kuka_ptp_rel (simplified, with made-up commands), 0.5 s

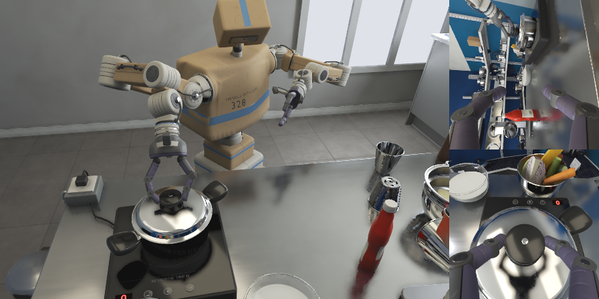R joints 21 121 -2 105 -68 -4 -124, 396 -652 175, 55 -46 -69, -64 -77 0, 48, tips 0 -32 146, 0 33 147. L joints 88 19 -71 121 -29 -26 106, 368 -134 178, 27 -95 -17, -21 12 -97, 50, tips 0 34 146, 0 -33 147. Torso joints 313. Camera 893 -1002 715, -56 61 -56, 74 67 0

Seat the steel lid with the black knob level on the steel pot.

R: PTP_REL {A1 -0.04, A2 -0.01, A3 0.00, A4 -0.05, A5 0.03, A6 0.00, A7 -0.03}
R: GRIP(79.0)
R: SET_thumb({thumb_x 0.0, thumb_y -27.1, thumb_z 2.1})
R: SET_index({index_x 0.0, index_y 31.9, index_z 3.1})
L: GRIP(50.3)
